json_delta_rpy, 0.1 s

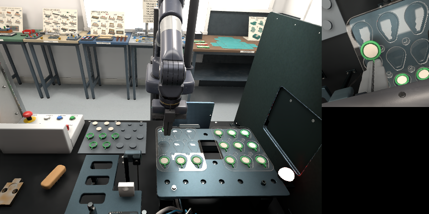R 620 -12 192, 0 -1 -100, 1 100 -1, 1. Base. Camera 1140 -66 646, -83 4 -56, 3 100 4

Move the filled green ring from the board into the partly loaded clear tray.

{"arm": {"position": {"x": 8.3, "y": 20.4, "z": -1.0}, "rotation": {"roll": 0.2, "pitch": 0.0, "yaw": 0.3}, "grip": 0.00}}
